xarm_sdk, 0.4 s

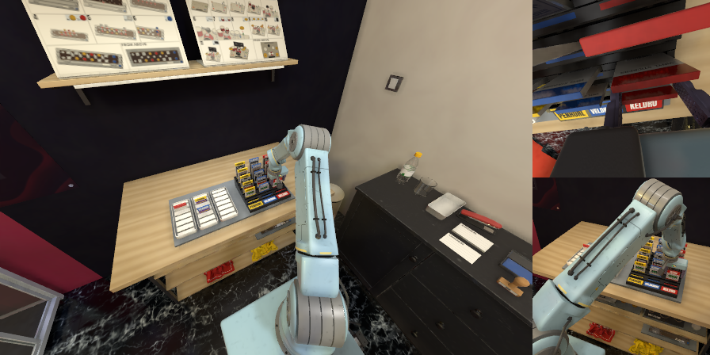R 638 -214 83, 17 -1 -99, 0 -100 1, 65. Base. Camera 15 146 739, 67 -35 -65, -46 -89 0
arm.set_servo_cartesian([638.4, -214.3, 82.6, 179.6, -9.7, 0.3])
arm.set_gripper_position(765)
base.move(0.0, 0.0, 0.0)

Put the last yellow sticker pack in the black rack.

arm.set_servo_cartesian([638.2, -211.1, 98.9, 179.6, -9.7, 0.4])
arm.set_gripper_position(850)
base.move(0.0, 0.2, 0.0)
